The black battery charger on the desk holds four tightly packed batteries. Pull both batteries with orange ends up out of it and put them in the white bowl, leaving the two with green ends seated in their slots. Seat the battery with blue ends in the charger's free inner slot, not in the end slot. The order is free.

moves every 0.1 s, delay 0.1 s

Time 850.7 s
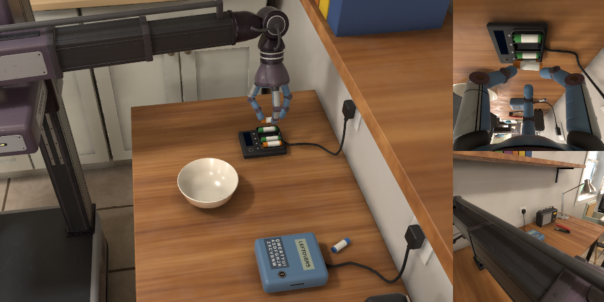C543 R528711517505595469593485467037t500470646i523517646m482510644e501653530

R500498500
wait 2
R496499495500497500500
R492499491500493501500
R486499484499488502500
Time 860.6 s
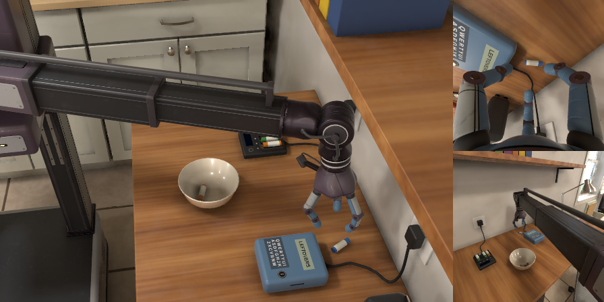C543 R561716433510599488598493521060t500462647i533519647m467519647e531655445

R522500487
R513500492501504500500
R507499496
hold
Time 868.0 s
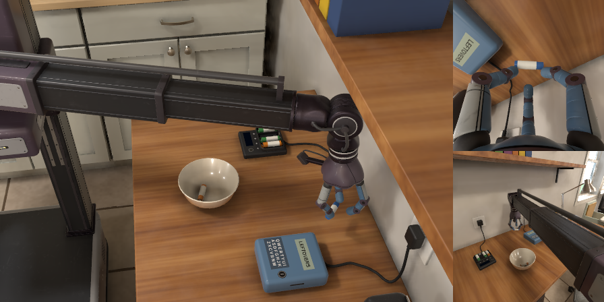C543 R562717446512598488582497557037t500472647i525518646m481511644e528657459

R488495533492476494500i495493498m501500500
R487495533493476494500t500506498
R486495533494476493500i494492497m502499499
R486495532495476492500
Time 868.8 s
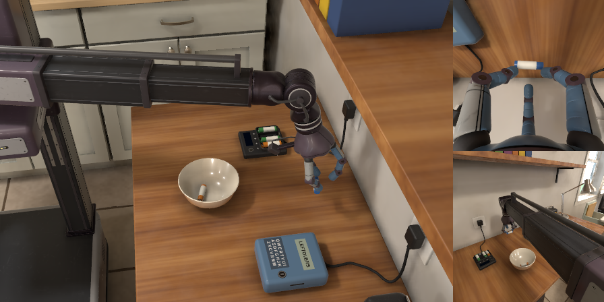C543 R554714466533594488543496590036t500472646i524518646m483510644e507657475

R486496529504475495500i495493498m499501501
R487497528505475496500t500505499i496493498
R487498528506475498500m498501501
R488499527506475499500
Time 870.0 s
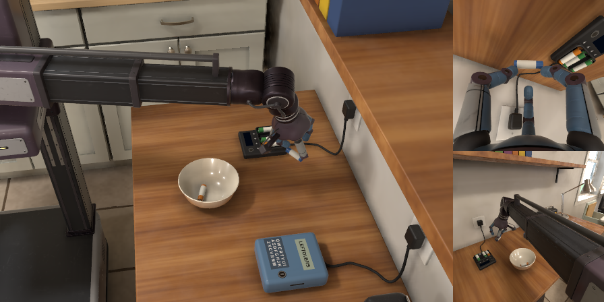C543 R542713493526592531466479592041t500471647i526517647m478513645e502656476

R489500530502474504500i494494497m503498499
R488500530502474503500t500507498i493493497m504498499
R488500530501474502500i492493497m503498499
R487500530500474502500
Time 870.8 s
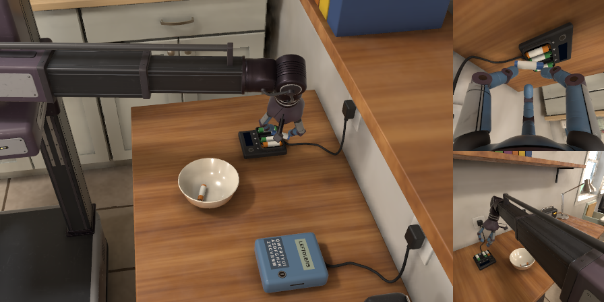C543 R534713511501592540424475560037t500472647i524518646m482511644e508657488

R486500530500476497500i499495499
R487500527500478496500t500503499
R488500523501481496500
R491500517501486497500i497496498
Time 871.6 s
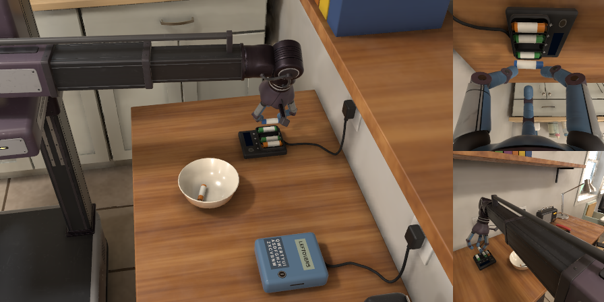C543 R527713524492592539406479529039t500471646i525517646m480512645e507657498

Rt500507498
hold
R500500500t500506498i494493498m499500500
Rt500505498i495493498m498501500
Ri496494499m498501501
Rt500504499m498501501
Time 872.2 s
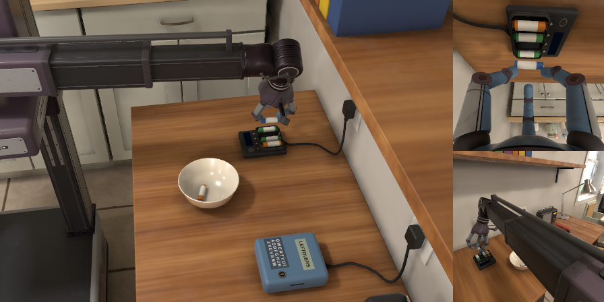C543 R527713524492592539406480528037t500472647i525518646m482510644e507656498

Rt500505498i495493498m499500500
hold
Ri496494498
R500502500
R500508500t500506498i494493497m502500500e500509500
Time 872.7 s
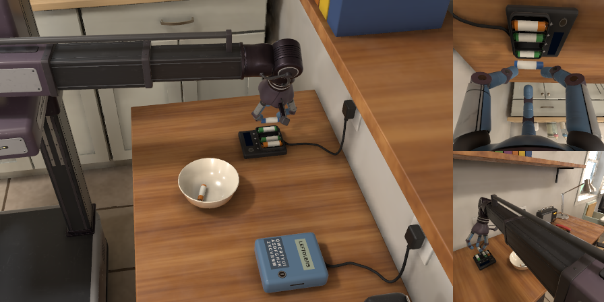C543 R527713524492592539406480528038t500472646i525518647m481511644e507656498

R500518500t500507498i493492497m502499500e500517501
R500527500e500525501
R500532500e499530501
R500531500t500506498i495493497e500531500
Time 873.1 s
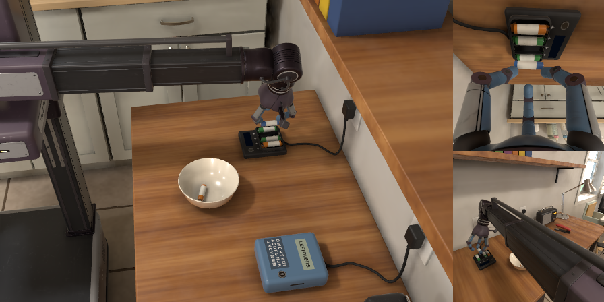C543 R527717524492592539406480528037t500472646i524518647m482510644e507660498

R500525500m499501500e500525500
Rt500505499i497494498m498502501
hold
Ri496493498m499501500
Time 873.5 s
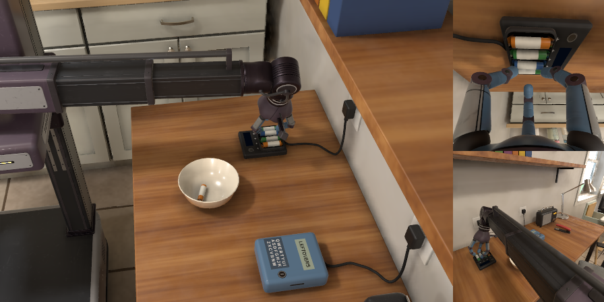C543 R527726524492592539406480528037t500472646i525519646m481511645e507669498

Ri496493498
hold
Rt500503499i497494499m499500501
Rt500504499
Rt500503499
Rt500500499i500496499m496502500
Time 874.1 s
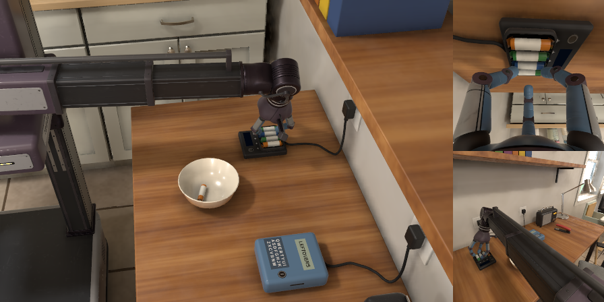C543 R527726524492592539406480528038t500472647i525518646m480512645e507669498

Rt500494500i504498500m492505501
Rt500492500i506500500m489506501
Rt500491500i507500500
Rt500494500
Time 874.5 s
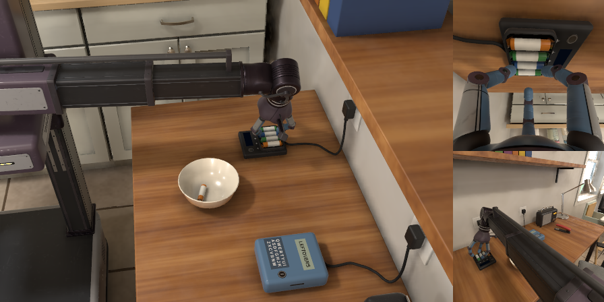C543 R527726524492592539406480528052t500465646i529518646m471517646e507669498

Rt500498500
Ri501500500
Rt500501500
Ri499500500
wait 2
R500499500
R500494500e499494500
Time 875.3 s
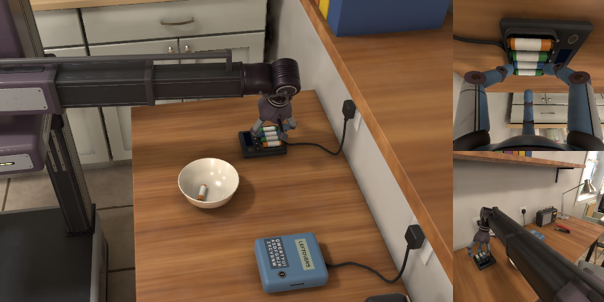C543 R527726524492592539406480528056t500464646i531518646m469518646e507669498

R500487500e499487500
R499481500e499482500
R499482500e499483500
hold
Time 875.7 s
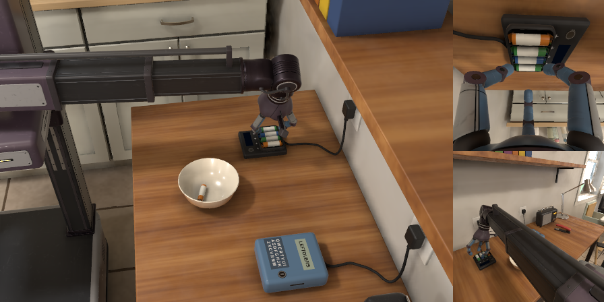C543 R527721524492592539406480528056t500464646i531518646m469518646e507665498

R500495500
hold
hold
R501500494500501500500
R502500489
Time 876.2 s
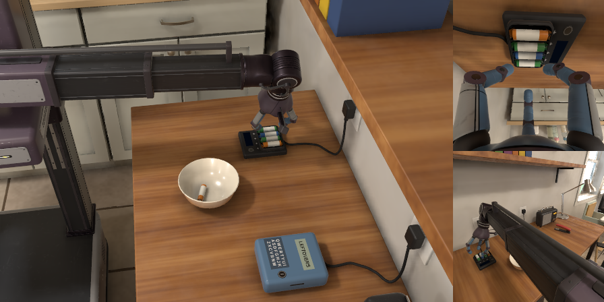C543 R527720524492592539406480528056t500464646i531518646m469518646e507664498

R503500481500502500500
R504500477500502500500
R504500477500502500500
R503500480500502500500
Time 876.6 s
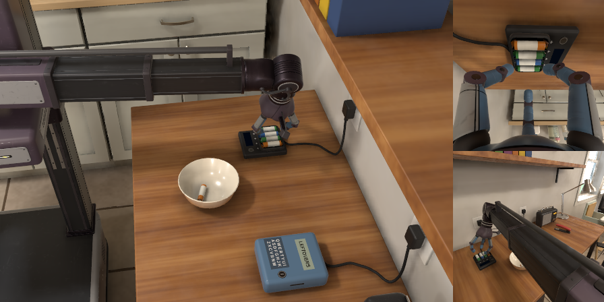C543 R528720518493592539407480530056t500464646i531518646m469518646e507664493

R502500487
hold
hold
hold
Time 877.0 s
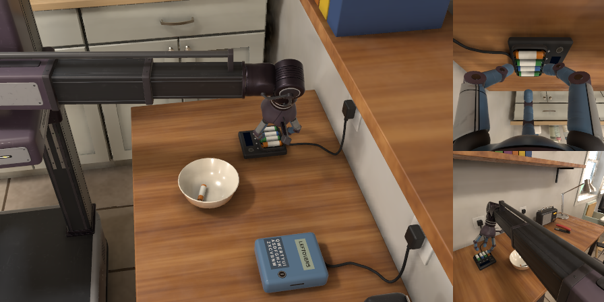C543 R529720515493592539407480531056t500464646i531518646m469518646e508664490

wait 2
R500505500e500505499
R500512500e500512499
R500518500e500519499
R500519500e500519499
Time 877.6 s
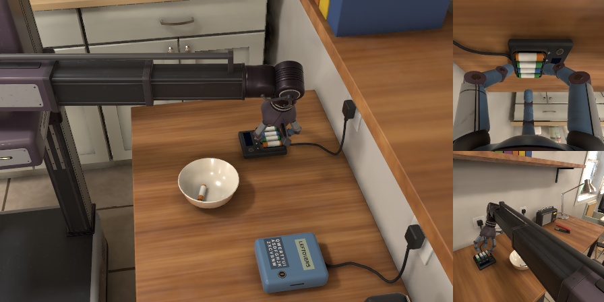C543 R529723515493592539407480531056t500464646i531518646m469518646e508666490

hold
hold
hold
hold
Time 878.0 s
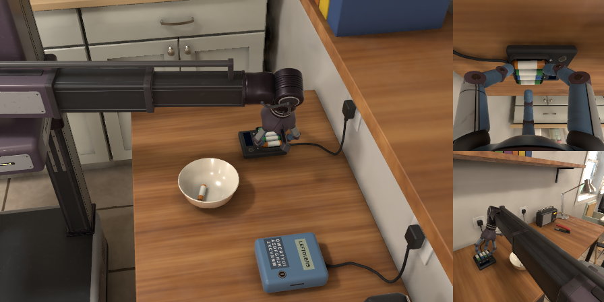C543 R529726515493592539407480531056t500464646i531518646m469518646e508669490

Rt500503500i498499500m503499500
Rt500504500i496498500m504498500
Rt500504500
Rt500504500i497497500m504498500
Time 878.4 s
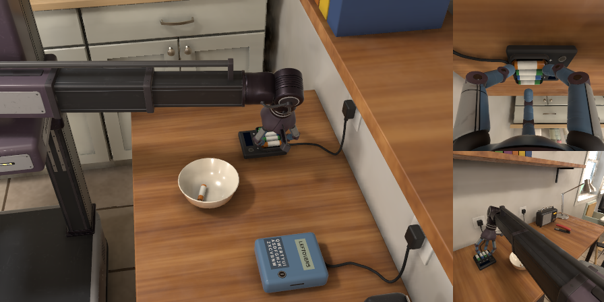C543 R529726515493592539407480531050t500467646i529518646m472516646e508669490

Rt500499500i497497500m504498500
Rt500499500i497497500
Rt500502500i499498500m501500500
Rt500506499i496496499m504498499
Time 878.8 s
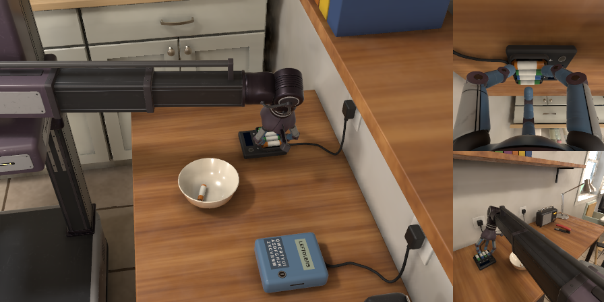C543 R529726514493592539407480531047t500467647i527517647m475514646e508669490

Rt500509498i493494497m506496497
Rt500506498i494494498m505497498
Rt500506499i493493498m504497499
Rt500504499i492493497m503498499
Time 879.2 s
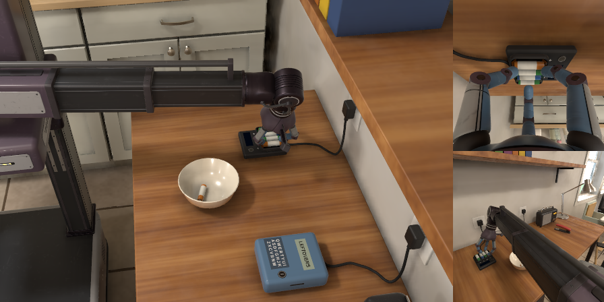C543 R529726514493592539407480531039t500472645i526518646m481511644e508669490

hold
hold
R500499500
R500494500e500495500
R500486500e500486500
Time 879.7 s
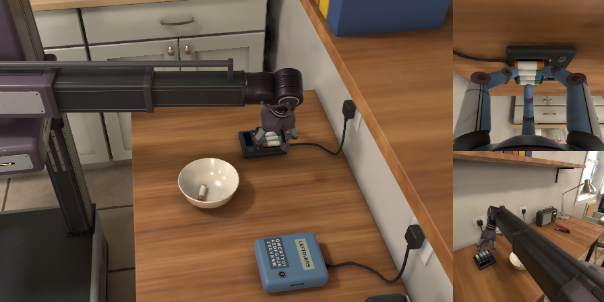C543 R529726514493592539407480531037t500472645i526518646m483510643e508669490

R500476500e500478499
R500467500e500472497
R500463500e500469496
R500462500e500468497
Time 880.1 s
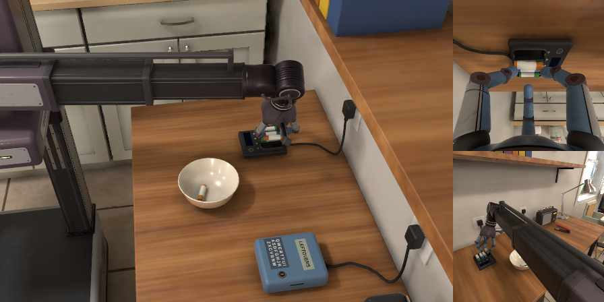C543 R529718515493591540407480531037t500471646i524518646m483510643e508662490

R500466500e500468499
R500473500e499472502
hold
hold
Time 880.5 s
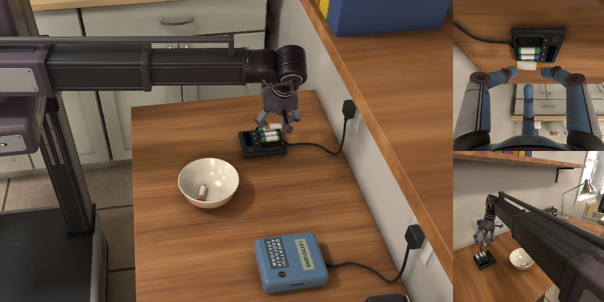C543 R529709515493592539407480531037t500471646i524518646m483510643e508653490

hold
hold
R497500497500503501500
R494500494500507502500
R490500490500513503500
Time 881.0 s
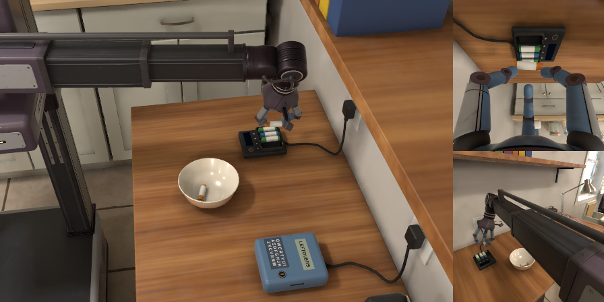C543 R529709514493592539407480532037t500471646i524518646m483510643e508652490

R487500487500517503500
R484500485500521502500
R482500483500523500500
R481500482499524498500
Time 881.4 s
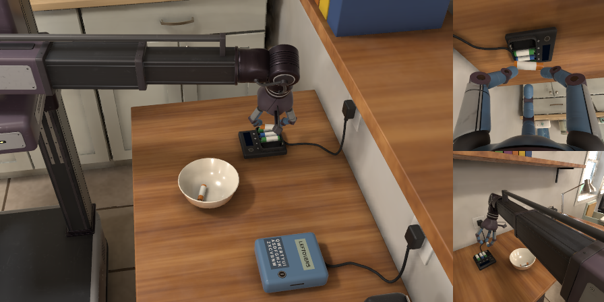C543 R525709510498592540415477548037t500471646i524518646m483510643e500652485

R480500482499524497500
R480500482498524496500
R480500482498524495500
R480500483497524494500
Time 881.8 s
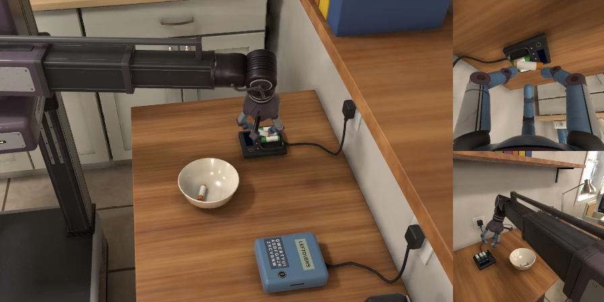C543 R520709505509592538428480566037t500471646i524518646m483510643e490652482

R481500484496524494500
R481500484495524494500
R482500484494524495500
R482501484494524496500
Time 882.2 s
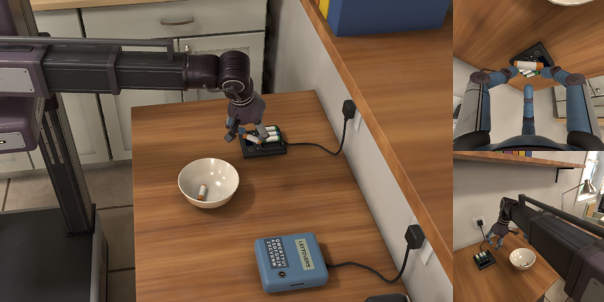C543 R514709499525592529449487585037t500471646i524518646m483510643e472652482

R482501485493524497500
R482502484493525499500
R483502484494525500500
R483503483495525502500
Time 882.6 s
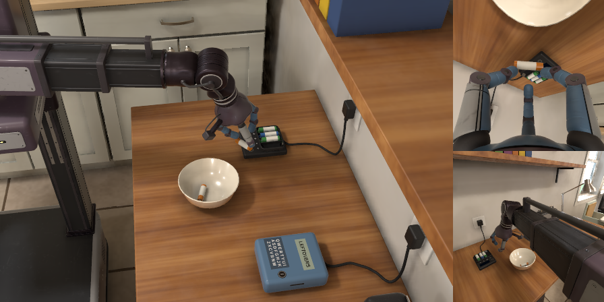C543 R509709494534593515472495596037t500471646i524518646m483510643e462652485

R484503482496524504500
R483504481498524505500
R483504480499524506500
R483504479502524506500
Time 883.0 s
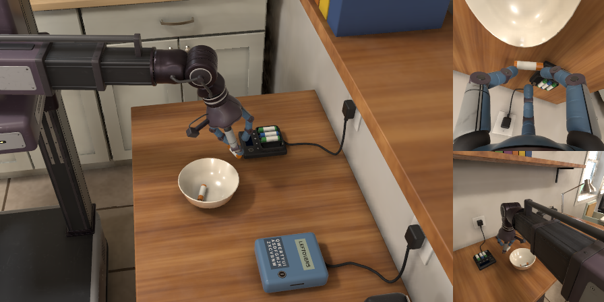C543 R505710489533594504494498600037t500471646i524518646m483510643e459652486

R483503478503524507500
R483503478505524506500
R482503477505524506500
R482503477506524505500
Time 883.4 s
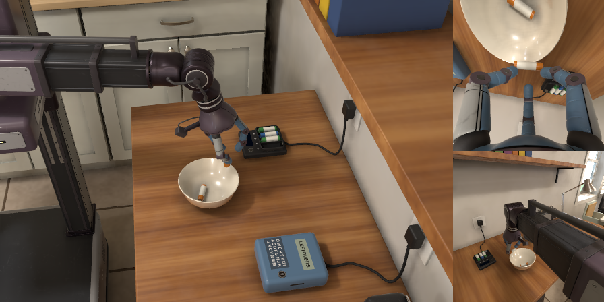C543 R500711482527596499520496598037t500471646i524518646m483510643e458652483

R482502478505524504500
R483501479505522503500
R484501481504520502500
R487500485503516502500
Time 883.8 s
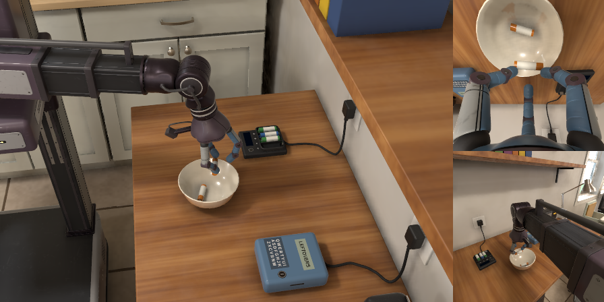C543 R493712474522598498547491588037t500471646i524518646m483510643e455652477

R491500489502512501500
R494500494
R497500497
hold
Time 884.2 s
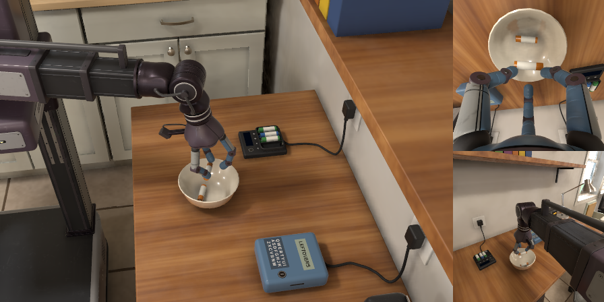C543 R491712471520598498557490581037t500471646i524518646m483510643e453652475

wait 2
R500500500
R500505500e500505500
R500513500e500513500
R500523500e500522500
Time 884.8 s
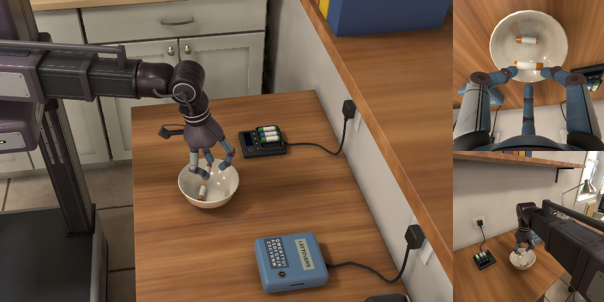C543 R490713471520598498558490581037t500471646i524518646m483510643e453653474

R500531500e501528500
R500537500e502531499
R500538500e502532499
R500537500e501532500
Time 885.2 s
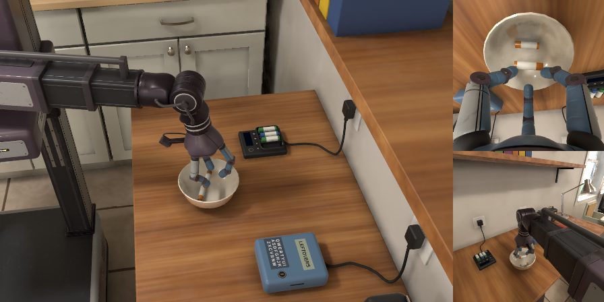C543 R490721471520598498558490581037t500471646i524518646m483510643e453662474

R500532500e498532500
R499523500e497524500
hold
hold
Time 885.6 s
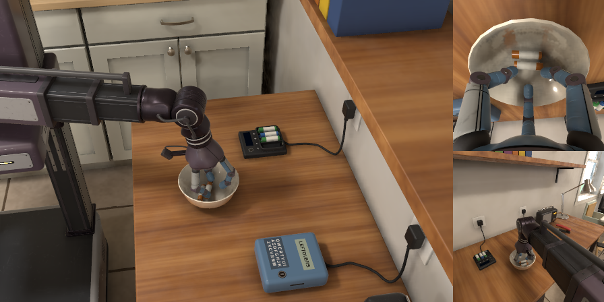C543 R490730471520598498558490581037t500471646i524518646m483510643e453670474

hold
hold
Rt500504499i495493498m499500501
Rt500501500i498495499m496502502
Rt500497500i503498500m491506502
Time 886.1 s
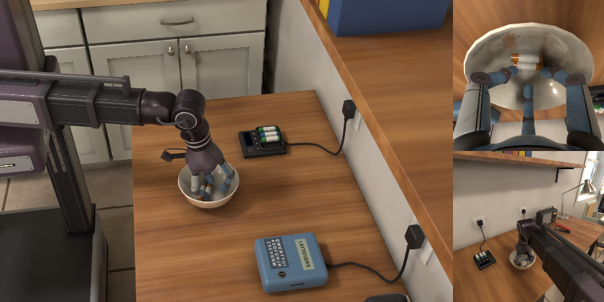C543 R490731471520598498558490581037t500471646i524518646m482510644e453671474

Rt500495500i506500500m489507502
Rt500495500i506501501m491506502
hold
Rt500499500
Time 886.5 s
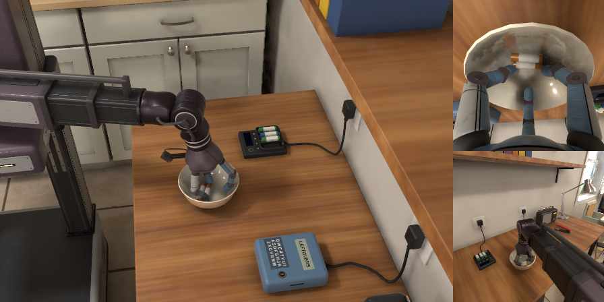C543 R490731471520598498558490581049t500466646i528517646m473516646e453671474

Rm498501500
R501500500m497501500
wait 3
Rm497502501
R500497500
R500490500e500491500
R500481500e500481500
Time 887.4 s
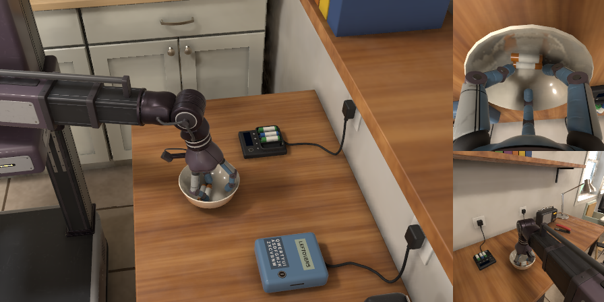C543 R490731471520598498558490581053t500465646i530517647m470517647e453670475

R500471500m498501500e498474500
R500464500m500500499e497470500
R500462500m501499499e497469500
R500462500m502499500e497468500
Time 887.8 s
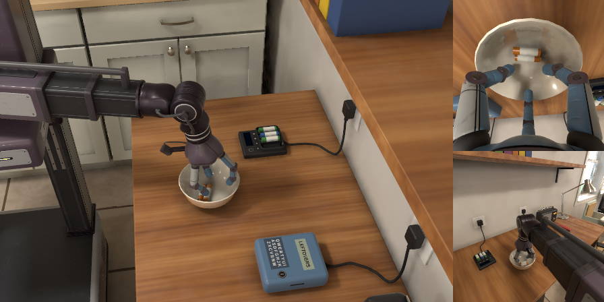C543 R490723471521598498558490581054t500465646i530517647m469518647e453661475

R500462500e498468500
R500465500e500468499
R500472500e502472499
hold
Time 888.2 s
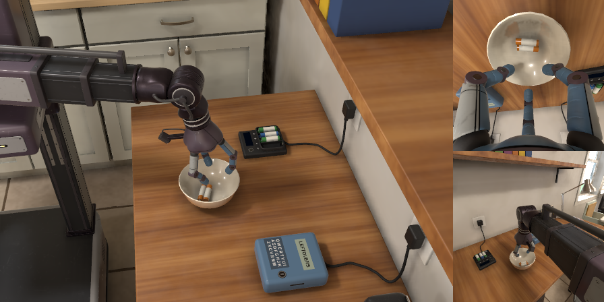C543 R490713471521598498558490581053t500465646i530517647m470517647e453652475

hold
hold
hold
R495499500500500498500t500499501m499501500
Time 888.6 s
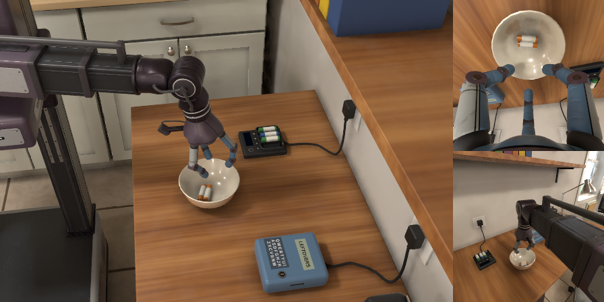C543 R490710471520598498558490581053t500465646i530517647m470517647e453649474

R491499501500500497500t500493501i506503500m494503500
R484498502500500495500t500488500i511506500m489506500
R479497503499500494500t500484500i515508500m485508500
R474496503499500492500t500483500i516509500m484509500
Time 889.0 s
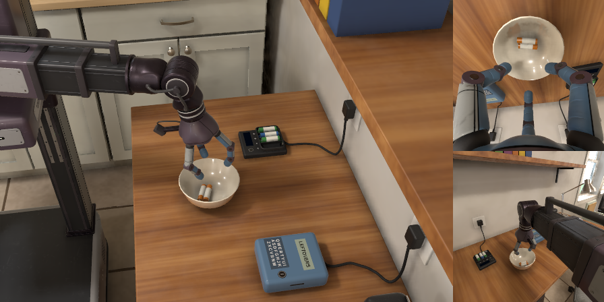C543 R487709471524597498557488581074t500454647i539522647m461522647e447649475

R471495503499500491500t500482500i516509500m484509500
R471494503499500491500m489507499
R474495503499500492500
R480496502499500494500
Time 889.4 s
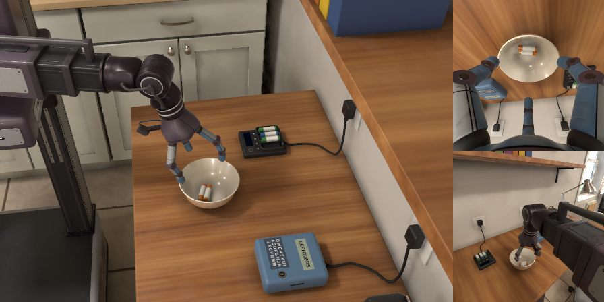C543 R480708472532595497556484581108t500437647i553530647m447531647e437649476

R486497502500500496500
R492498501500500497500
hold
hold
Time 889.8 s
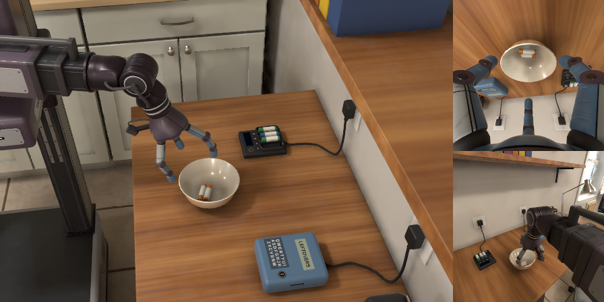C543 R475707472537593496555481581111t500436647i555531647m445532646e428649477

hold
hold
hold
hold
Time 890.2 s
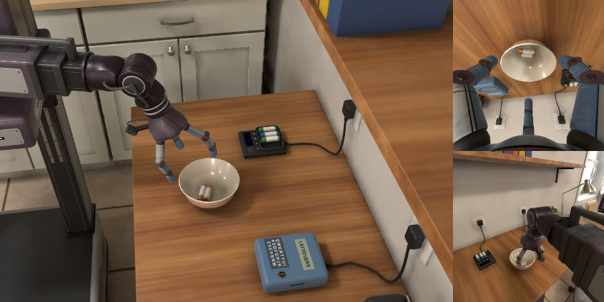C543 R475707472537593496555481581111t500436647i555531647m445532646e427649477

hold
hold
hold
hold
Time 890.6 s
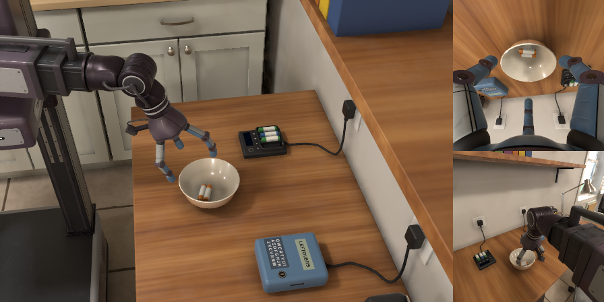C543 R475707472537593496555481581111t500436647i555531647m445532646e428649477

done
